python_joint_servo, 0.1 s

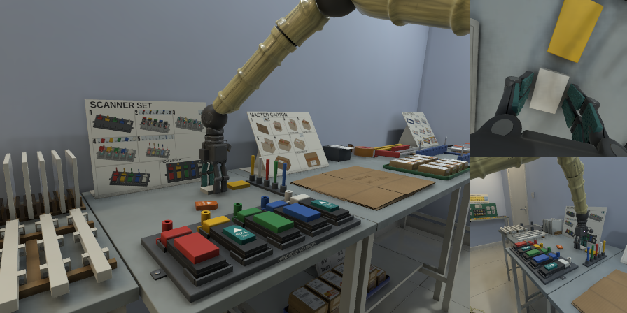R joints 116 15 17 77 -33 -45 115, 887 -249 21, 0 0 -100, -99 11 0, 65. Torso joints 634. Base. Camera 187 332 297, 71 -68 -19, -69 -72 2
arm.servo_j([2.025, 0.260, 0.305, 1.348, -0.572, -0.782, 2.015])
arm.gripper.move(0.065)
torso.move(0.634)
base.move(0.000, 0.000, 0.000)

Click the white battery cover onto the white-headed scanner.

arm.servo_j([2.024, 0.261, 0.306, 1.347, -0.572, -0.783, 2.014])
arm.gripper.move(0.041)
